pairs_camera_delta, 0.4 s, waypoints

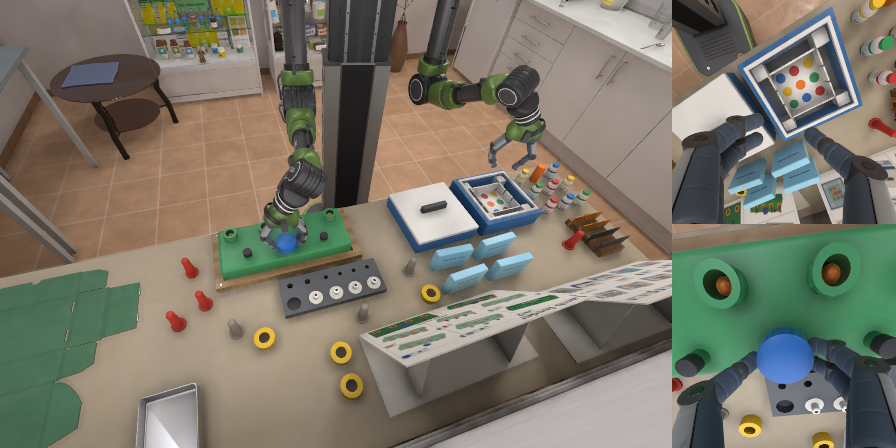R -142 51 885, -3 63 77, 96 -19 20, 50, tips 0 -33 145, 12 34 146, -12 33 146. L 508 -183 941, -4 63 78, 96 24 -15, 44, tips 0 31 145, 12 -30 147, -12 -30 147. Base. Camera 814, 4 -63 -78

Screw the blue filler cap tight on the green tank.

R: position x=-1 y=+0 z=+0 rotation rx=-0.6 ry=+18.3 rz=+23.4 grip=-15 thumb thumb_x=+0 thumb_y=+12 thumb_z=-2 index index_x=+0 index_y=-9 index_z=-1 middle middle_x=+0 middle_y=-9 middle_z=-1 | L: position x=+0 y=+0 z=+0 grip=+1 thumb thumb_x=+0 thumb_y=+0 thumb_z=+0 index index_x=+0 index_y=+0 index_z=+0 middle middle_x=+0 middle_y=+0 middle_z=+0 | base forward=+0 left=+0 turn_left=+0.0
